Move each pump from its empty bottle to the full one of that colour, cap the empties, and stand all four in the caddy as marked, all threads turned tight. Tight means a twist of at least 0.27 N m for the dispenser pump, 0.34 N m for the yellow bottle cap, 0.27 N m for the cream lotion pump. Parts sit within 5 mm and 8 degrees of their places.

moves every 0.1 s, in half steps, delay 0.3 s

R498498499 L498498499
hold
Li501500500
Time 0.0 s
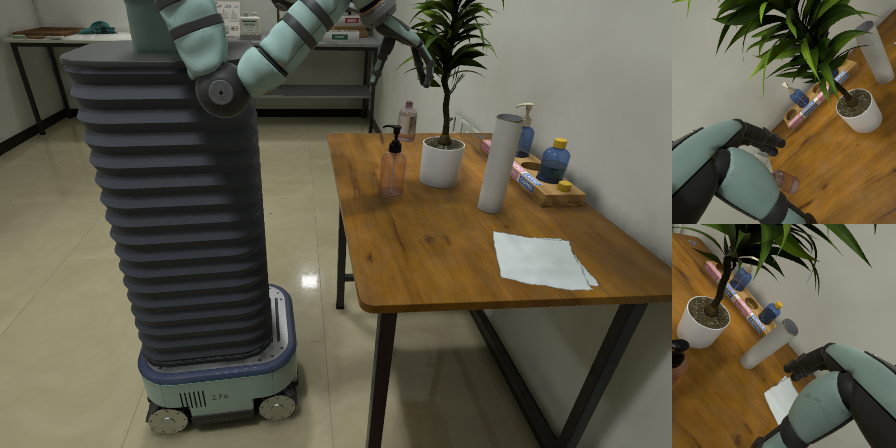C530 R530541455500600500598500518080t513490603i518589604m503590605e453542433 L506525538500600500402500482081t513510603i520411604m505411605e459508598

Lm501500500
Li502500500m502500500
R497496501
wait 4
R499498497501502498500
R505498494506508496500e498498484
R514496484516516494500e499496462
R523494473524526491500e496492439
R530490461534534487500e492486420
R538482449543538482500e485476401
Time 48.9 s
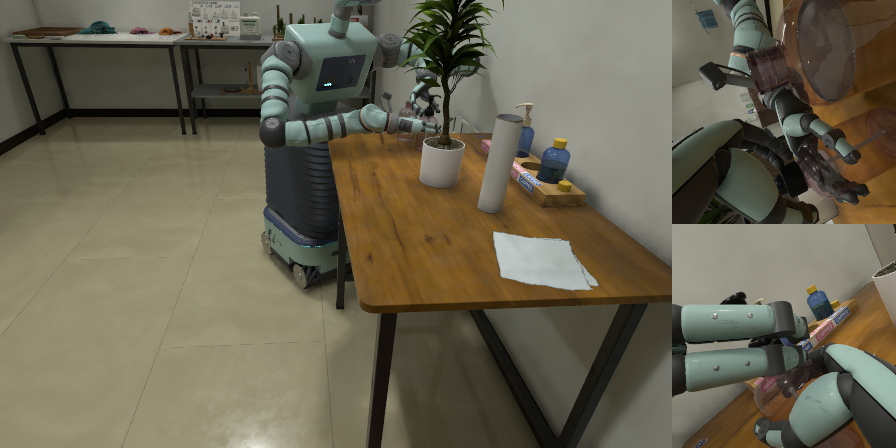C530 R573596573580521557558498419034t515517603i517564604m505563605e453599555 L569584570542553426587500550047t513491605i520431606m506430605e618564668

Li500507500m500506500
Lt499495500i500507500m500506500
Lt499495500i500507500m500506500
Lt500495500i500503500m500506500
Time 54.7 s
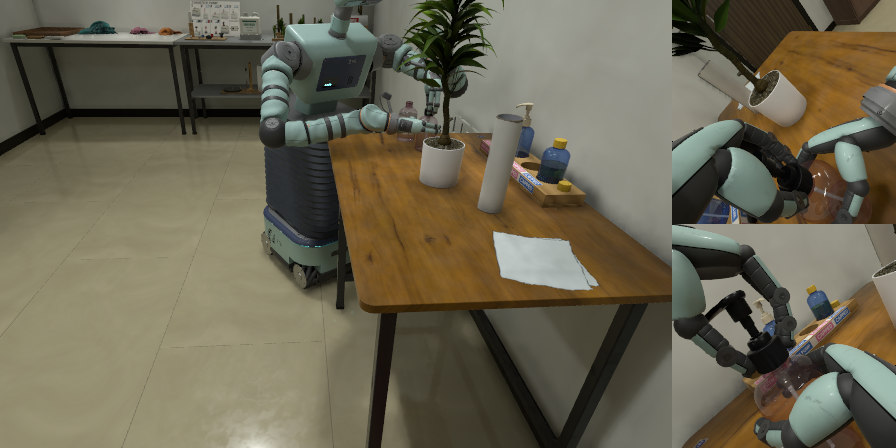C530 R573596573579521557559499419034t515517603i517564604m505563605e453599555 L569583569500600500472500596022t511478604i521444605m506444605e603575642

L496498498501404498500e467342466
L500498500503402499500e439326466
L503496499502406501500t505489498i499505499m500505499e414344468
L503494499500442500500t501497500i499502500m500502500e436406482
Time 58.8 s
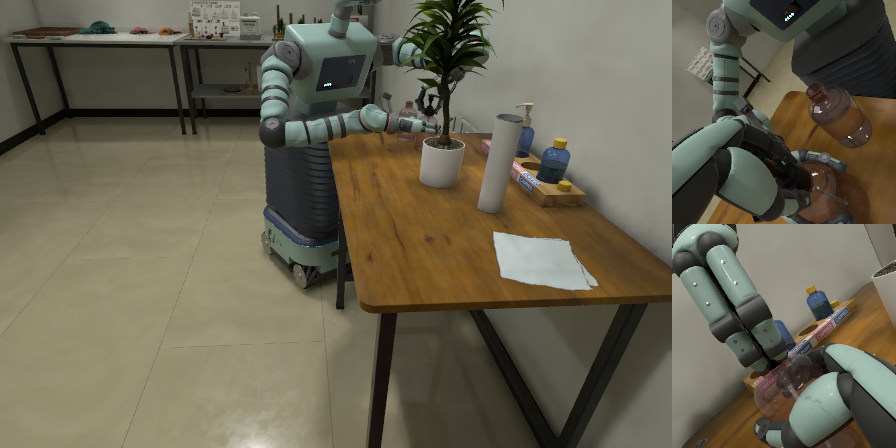C530 R573596573580521557558499419034t515517602i517564603m505563605e453599555 L569583569500600500598500478023t513478604i520443606m506442605e595558631

L502498501499392502500t502487497
L502498501499392502500t503485496i499508498m499507498
L502498501499394502500t503484496i498509498m500507498e532496547
L502498501500394500500
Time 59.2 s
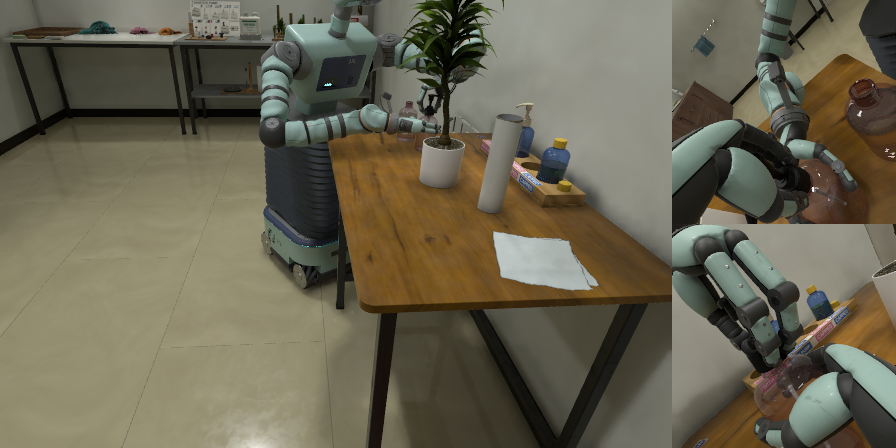C530 R573596573580521557558499419034t515517602i517564603m505563605e453599555 L569583569501600500587499549022t511478604i521444606m505443605e606565644

L500498500500392500500
L500498500497392501500e500458496
L500498500499394502500
L500498500500394500500
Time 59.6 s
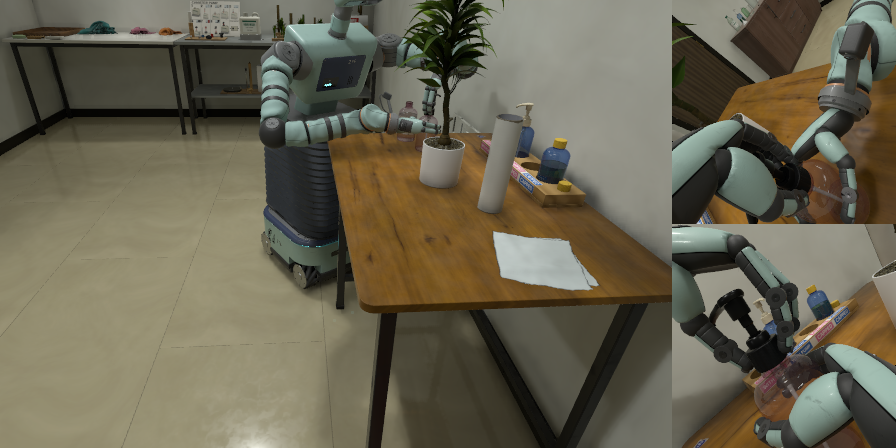C530 R573596573579521557559499419034t515517602i517564603m505563605e453599555 L569583569501600501523499597022t512478604i520444606m505443605e612560652

L500498500500392500500
L500498500500392500500
L500498500500392500500e429408442
L502498501500392500500
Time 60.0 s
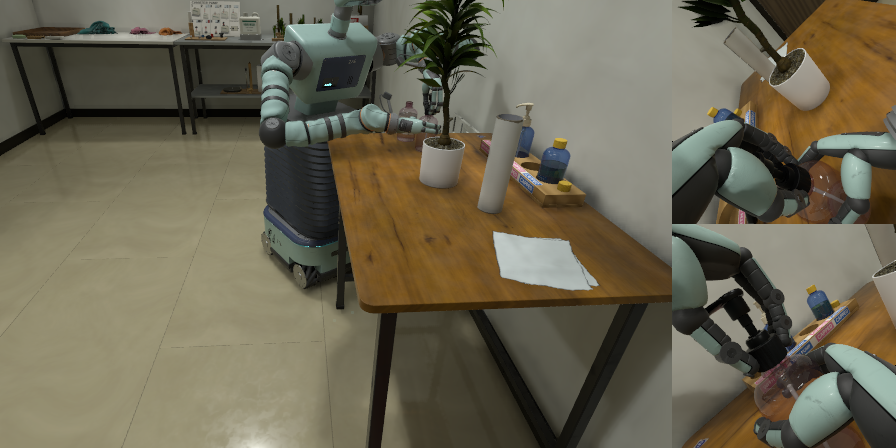C530 R573596573580521557559499419034t515517602i517564603m505563605e453599555 L569583569500600500444500583022t512478604i520444606m505443605e607546644

L502498501501400498500t502488497i499507498m500505498e409416453
L502498501501440498500t501496499i500502499m500502499e436444472
Lt500501500i500499500m500499500
Li500498500m500498500
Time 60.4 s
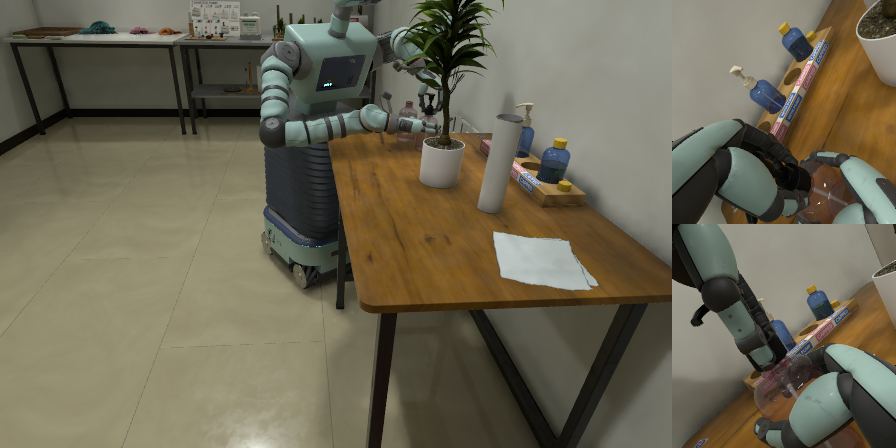C530 R573596573580521557559499419034t515517602i517564603m505563605e453599555 L569583569500600501401500517022t512478605i520444606m505443605e589525633

Lt500501500i500498500m500498500
Lt500501500i500497500m500497500
Lt500505500i500493500m500494500
Lt501505500m500496500
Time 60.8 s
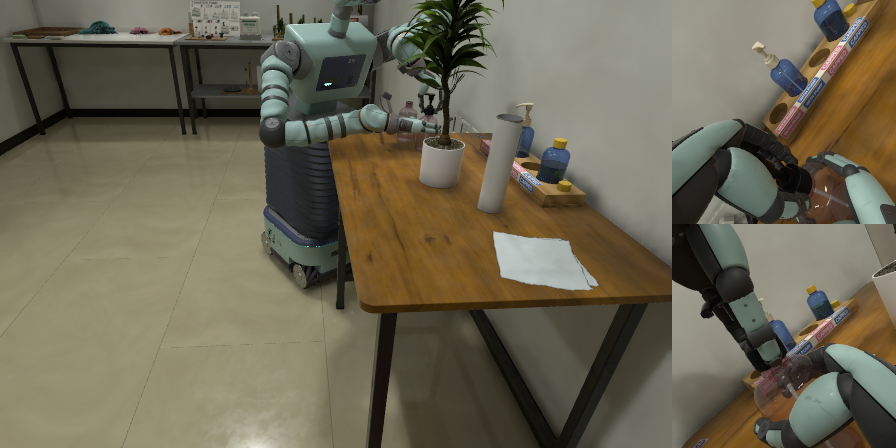C530 R573596573580521557558499419034t515517602i517564603m505563605e453599555 L569583569500600501400500509027t512481605i521442606m506441605e586523632

hold
Lt501501500i499499500
L501498503500506500500
L501498503500518500500
L502498501499552502500
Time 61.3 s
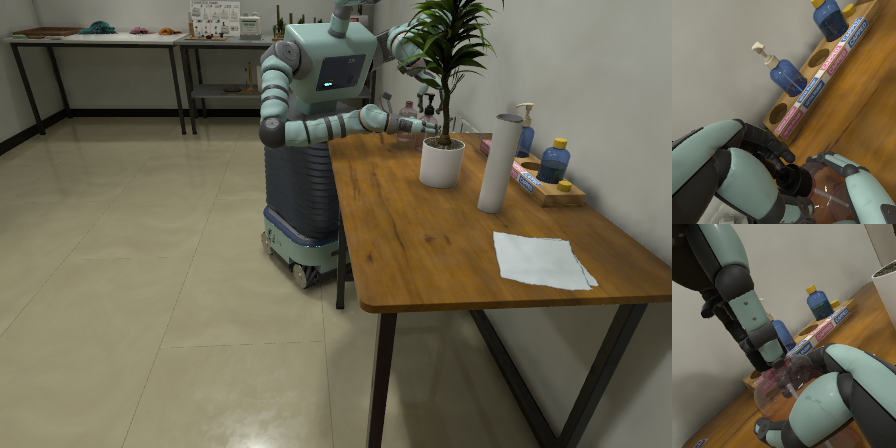C530 R573596573580521557558498419034t515517602i517564603m505563605e453599555 L569583569500600501400500509037t513485605i521436606m506437605e586523632

L500500500499588502500i500501500
L502500501500602500500
L502498501498604499500
L502498501499606502500
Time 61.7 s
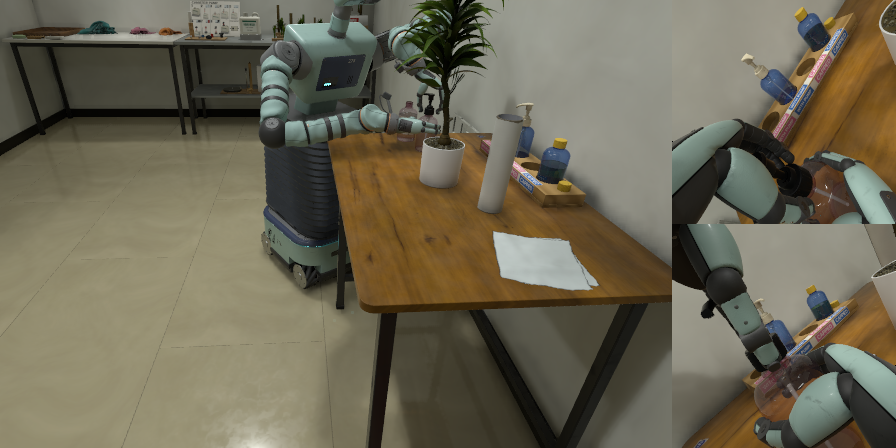C530 R573596573580520557558498419034t515517602i517564603m505563605e453599555 L569583569500600501407499538036t513485605i520436606m506437605e596529637

L501500503499606502500
L504500502499606502500
L502498501499606502500
L503498499499606502500
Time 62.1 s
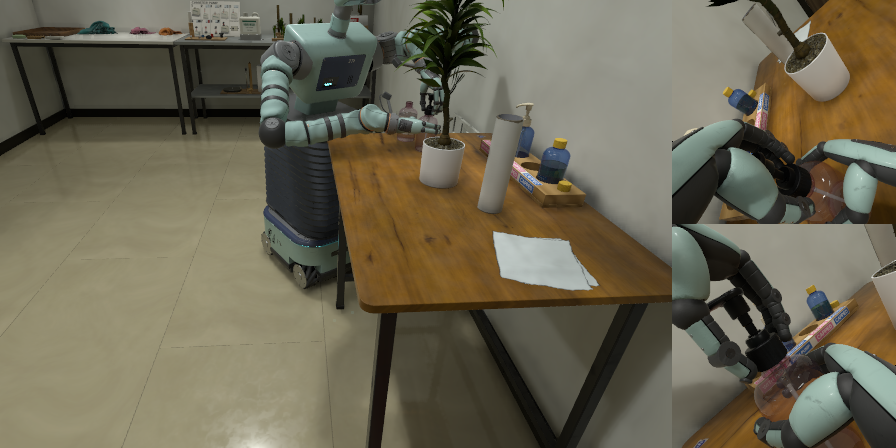C530 R573596573580521557558499419034t515517602i517564603m505563605e453599555 L569583569500600501463499593036t513485605i520437606m506437605e610546649

L501498498499604502500
L500498500499604502500
L500500500501606503500
L498500499501606503500
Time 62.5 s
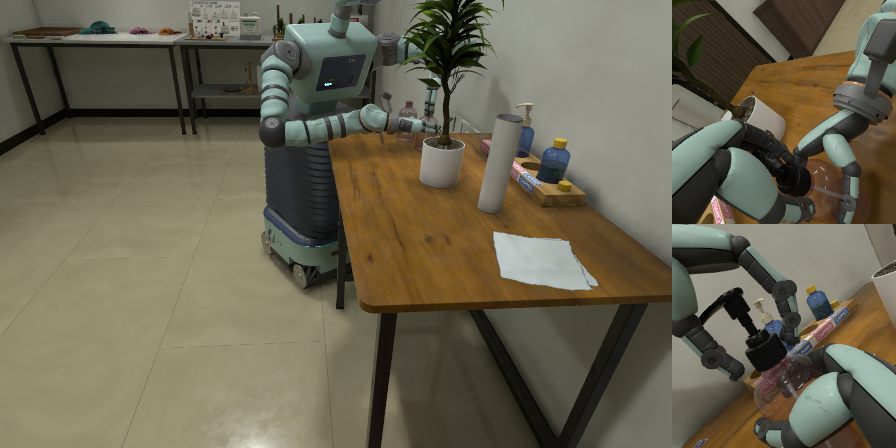C530 R573596573580521557558499419034t515517602i517564603m505563605e453599555 L569582570501600501542499591036t513485605i520437606m506437605e612556652

L498498499501604503500t500496500i500504500m500502501
L498498499502592501500t500491500i500509500m500508501
L498498499500580500500t500487500i500512500m500512500
L497498501500566500500t500496499i500503499m500502499e444498444
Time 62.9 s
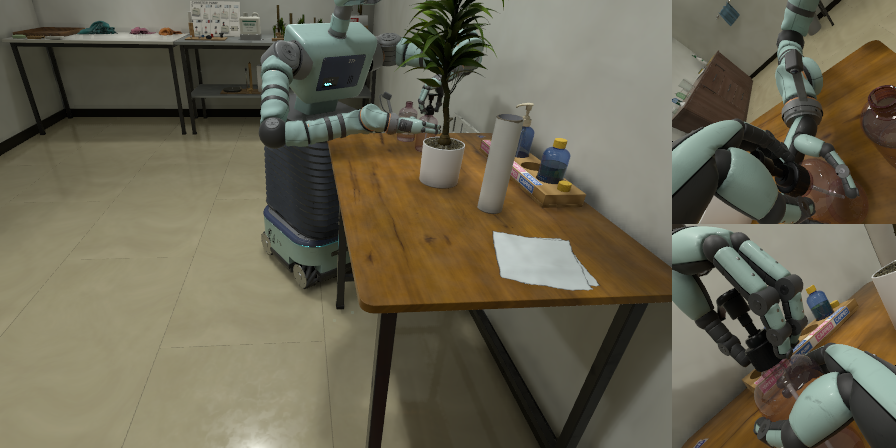C530 R573596573580521557558499419034t515517602i517564603m505563605e453599555 L570583570500600500595500532036t513485605i520437606m506437605e604559641

L499498502501538498500t500494498i499503498m500501498
Lt501488496i499505498m499504497
L501498503t501487496i499506498
L499498502500486500500t500486496i499509498m500507498
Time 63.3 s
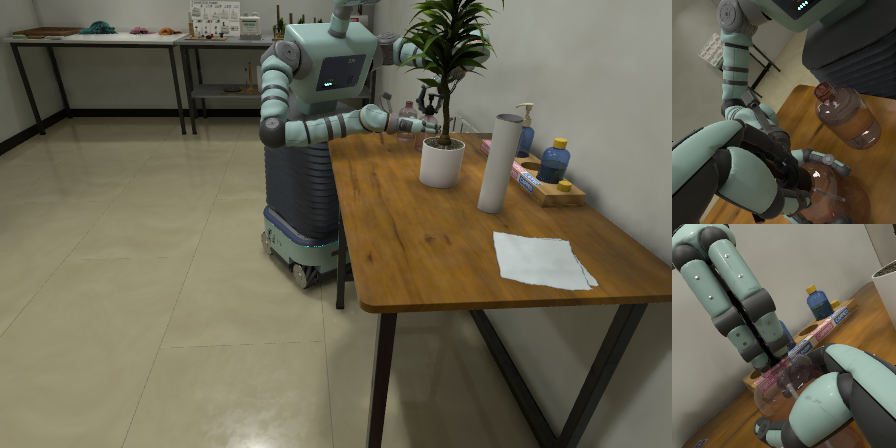C530 R573596573580521557558499419034t515517602i517564603m505563605e453599555 L569583569499600499597501477024t513479605i520443606m506442606e595557630

L499498502500444500500e531534529
L501496503500408500500
L502496501500396500500t502486496
L502498501499392502500
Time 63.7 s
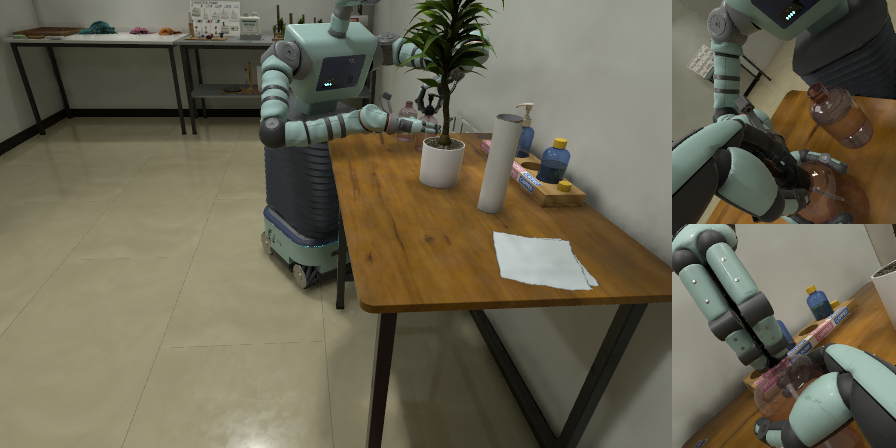C530 R573596573580521557558498419034t515517602i517564603m505563605e453599555 L569583569500600500599500486022t513477604i520443605m505443605e598560634

L502498501499392502500
L502498501499392502500e530494546
L500498500497392501500
L500498500500394500500
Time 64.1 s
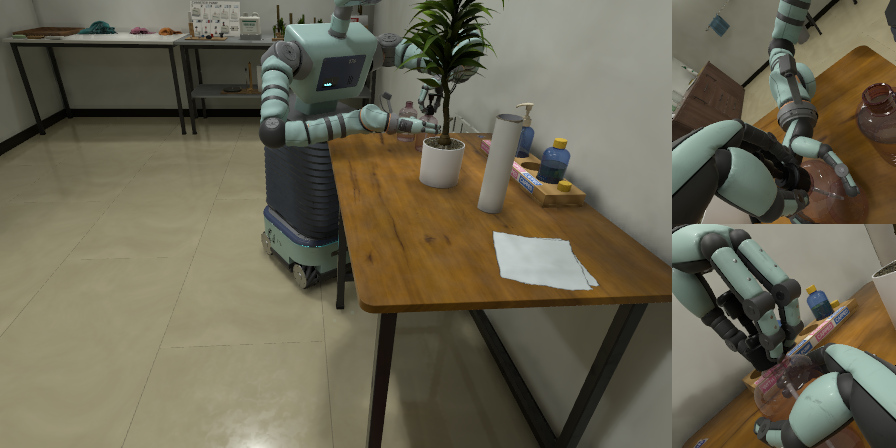C530 R573596573579521557559499419034t515517602i517564603m505563605e453599555 L569583569501600501579499561022t513477604i520443605m506443605e609565647

L500498500500394500500
L500498500500392500500
L500496500499392502500
L500498500500392500500
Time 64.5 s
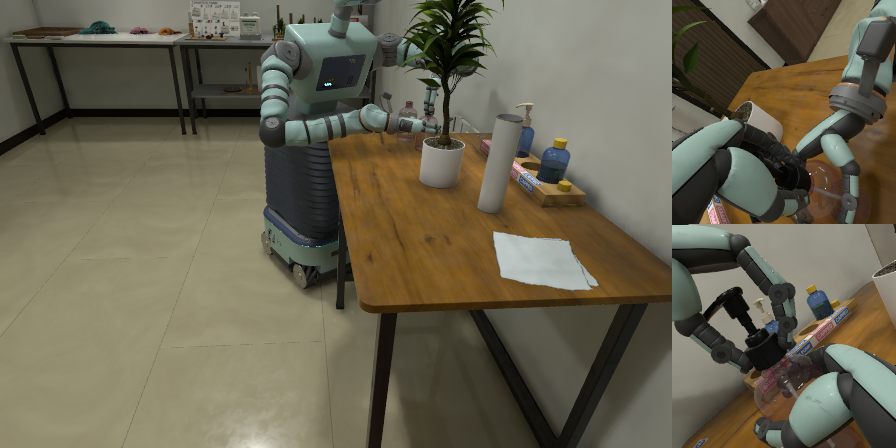C530 R573596573579521557559499419034t515517602i517564603m505563605e453599555 L569583569500600501509499600022t513477604i520443605m506443605e611556651

L500498500500392500500
L500496500500392500500
L500498500501392498500
L500494500499406497500e416422458
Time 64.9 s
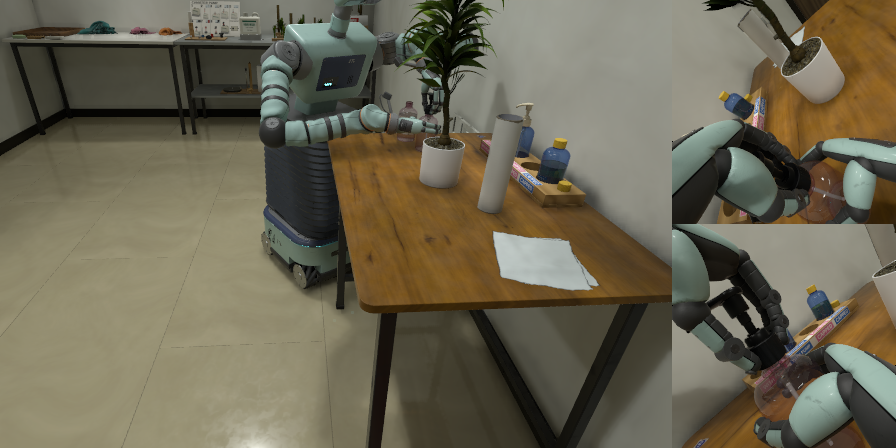C530 R573596573579521557559499419034t515517602i517564603m505563605e453599555 L569582569500600501432499574022t513477604i520444605m506443605e602539640

L502486501498448499500e447446481
L502478501500484500500e477472498
L501478503500498500500e486478502
L501482503
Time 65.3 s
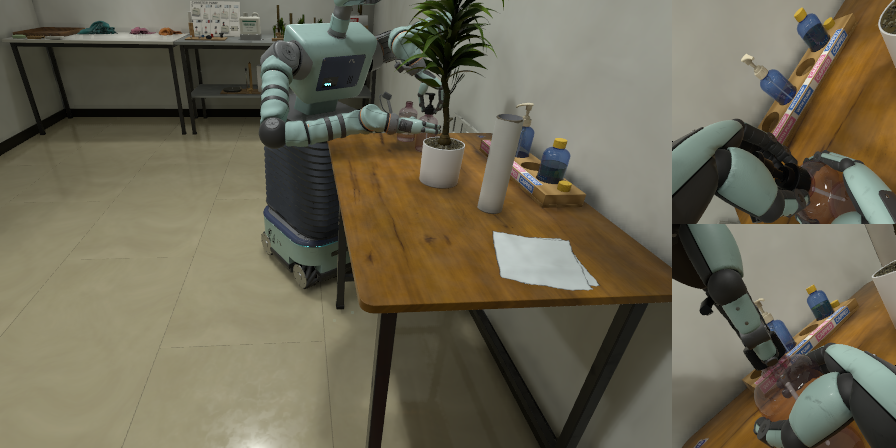C530 R573596573580520557559499419034t515517602i517564603m505563605e453599555 L569582569500600500401500510022t513478604i520444605m505443605e587523632

hold
hold
L500498500
hold
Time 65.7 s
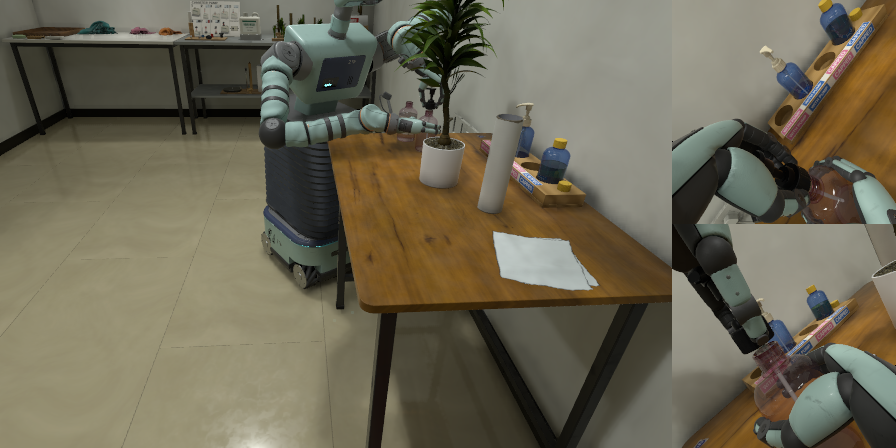C530 R573596573580521557558499419034t515517602i517564603m505563605e453599555 L569578569500600500400500507022t513478604i520444605m505443605e585519633

R500508500t502530490i500481496m499489496 L502492501
R500506500t500507499i500495500m500497500 L502476501e493484506
R500502500t500499500i500501500m500501500 L501462503e485470509
R499498502i499501500m500501500 L499456502e484474506
R499496502t499500500i499501500m500502500 L499454502
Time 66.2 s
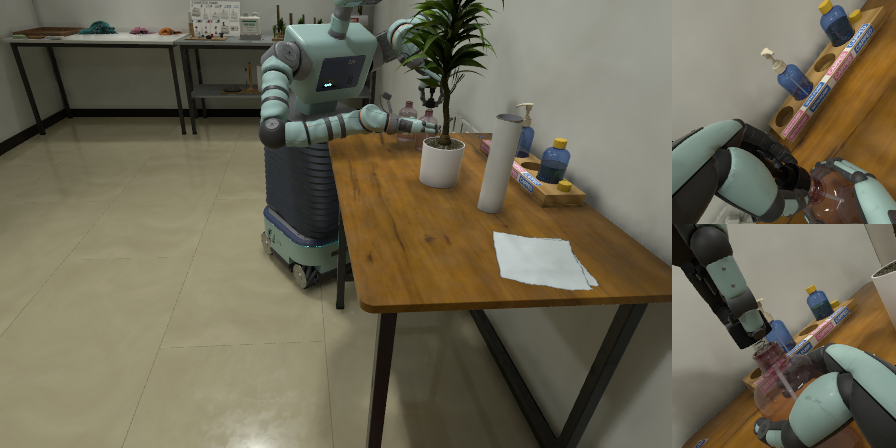C530 R573596573580521557558499419035t515516603i518565603m504563605e453599555 L569577569500600500400500507022t513478604i520444605m505443605e584517634

Rt500499500i499501500m500502500 L501454503
Rt499494501i500506501m500508500 L498454504
Rt499487501i500514501m499512499 L498456504
Rt498482501i501519501m499516500 L499456502
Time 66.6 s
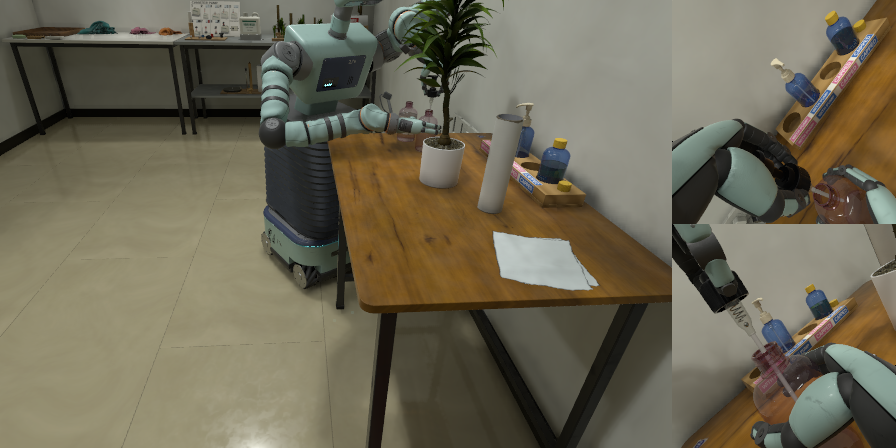C530 R573596572580521557558500419041t515512603i517567604m505565606e453599555 L569567569500600500400500507022t513478604i520444605m505443605e581510636

Ri501511501m499514500 L499458502
R495498498i501504500 L501456503
R478498486t500498500 L500456504
R461498474 L496460509500502500500
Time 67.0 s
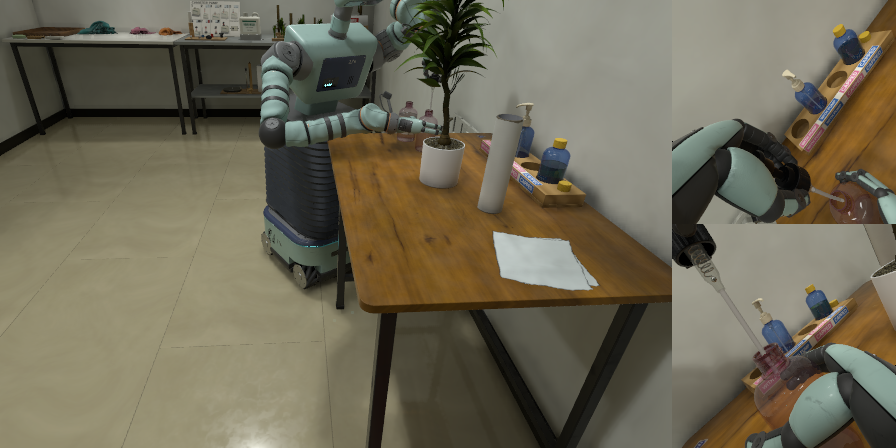C530 R573596573580521557558500419073t513497604i517586605m504580606e453599555 L569557569500600500400500507022t513478604i520444605m505443605e578506638

R446498465 L489472519500508500500
R436498463 L486484531500514500500
R428498475500496500500 L485494539500520500500e531502523
R425496495500492500500 L482500540500524500500
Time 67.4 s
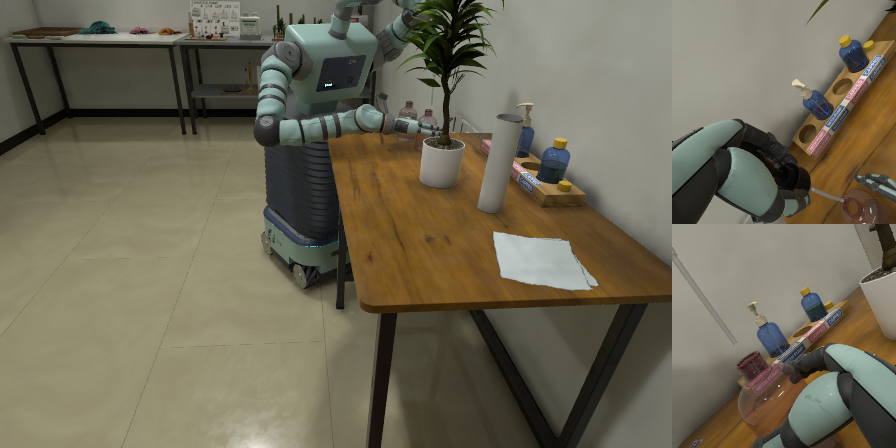C530 R567596568580521557558500419080t513493604i518586605m504586606e444595553 L569549570500600500400500509022t513478604i520444605m505443605e577502641

R436498526500490500500 L482504540500524500500
R451498551500486500500 L482504540502524501500
R473496560500486500500 L484504541502524501500
R494498563500488500500e505500498 L484504541502524501500
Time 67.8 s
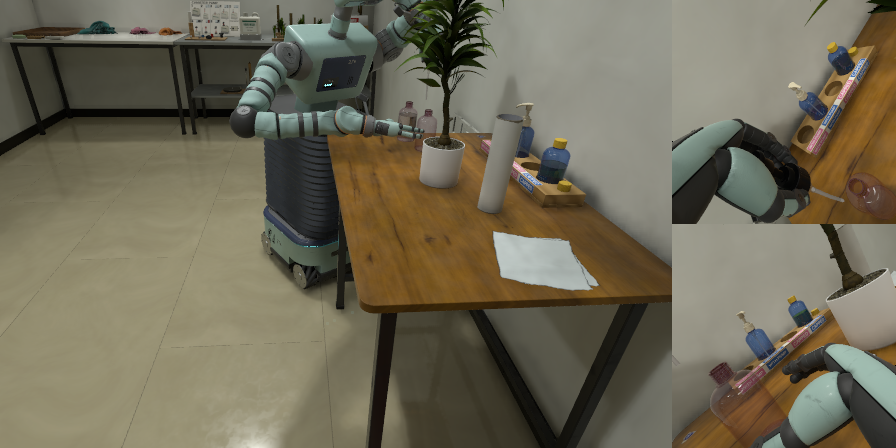C530 R551596564578521559561500421080t513493604i518586605m504586605e428588553 L565548578501600500403501525022t513478604i520444605m505443605e584501648

R505498557500488500500e519504496 L484504541502524501500m500505499
R511498549500490500500e523508497 L483504538500524500500
R511496540500492500500e523510497 L484502537500522500500
R508496530500494500500e519506497 L486500531501518503500
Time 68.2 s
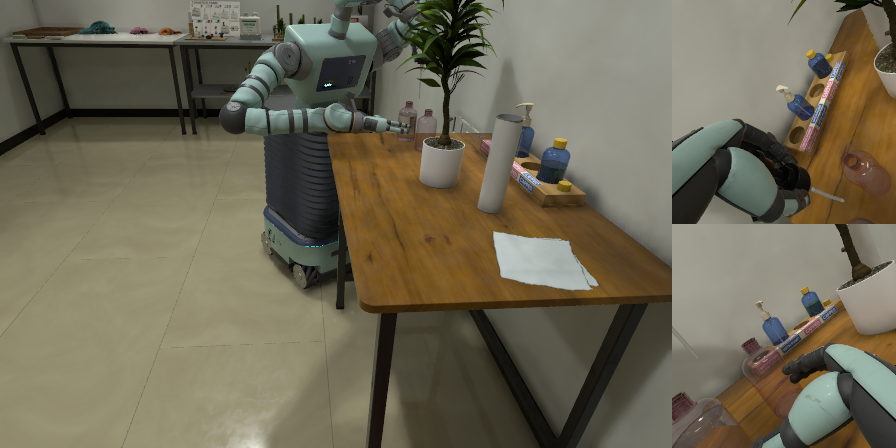C530 R546596577572521566568499426080t513493604i518586605m504586605e427589553 L561550587501600500410501543022t513477604i520444605m505443605e590502654

R505498518 L493500516
hold
hold
hold
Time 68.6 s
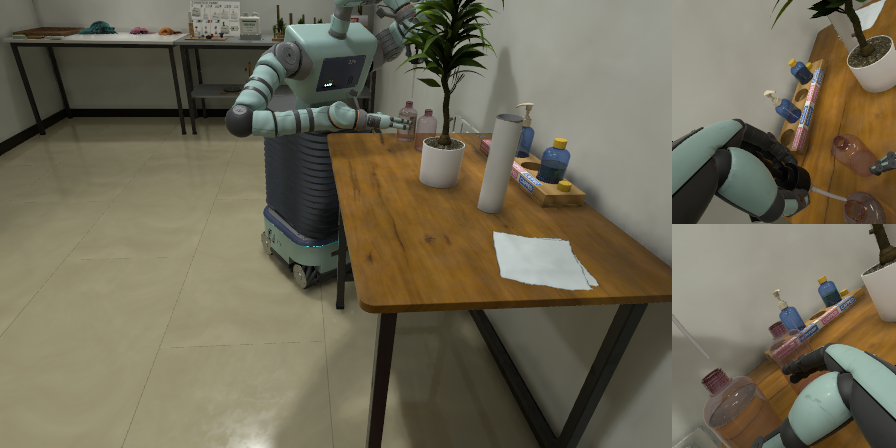C530 R548596584569521570571500430080t513493604i518586605m504586605e430590553 L558551594500600500417500556022t513477604i520444605m506443605e593503658

hold
hold
L498496504
hold
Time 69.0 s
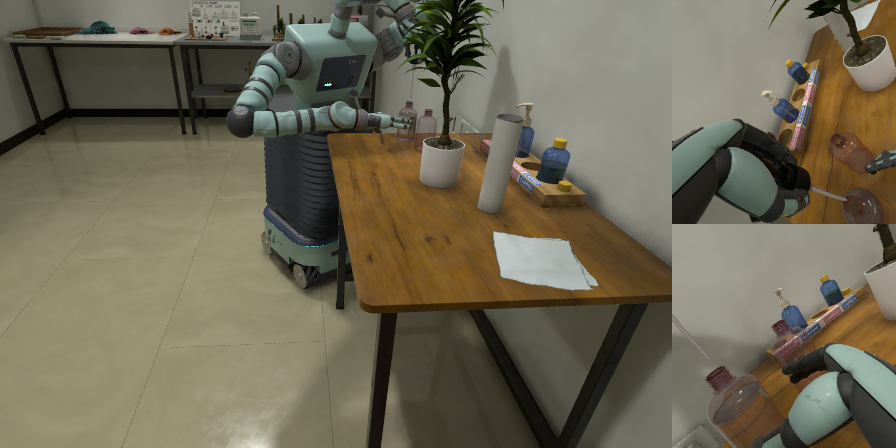C530 R548596585568521570572500430080t513493604i518586605m504586605e430590553 L558551594500600500417500556022t513477604i520444605m506443605e593503658

hold
R514498517
R527498532
R534498537
R534496537
R529496533
